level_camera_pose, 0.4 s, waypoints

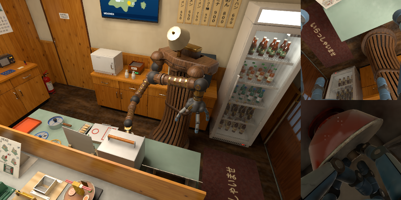R -154 1217 823, 6 50 -86, -3 -86 -51, 0, tips 0 35 121, 24 4 185, 0 33 179, -20 7 184. L 319 776 827, 0 100 1, -100 0 -5, 195, tips 0 110 179, 110 0 179, 0 -110 179, -110 0 179. Base. Camera 1319, 2 60 80, 100 -3 0
R461804456506550414497414449000t500500500i500500500m500500500r500500500 L580694457500600501400500495195t500500500i500500500m500500500r500500500 B500500500

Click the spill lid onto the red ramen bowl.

R462811458506551414497414449000i490495496r507494497
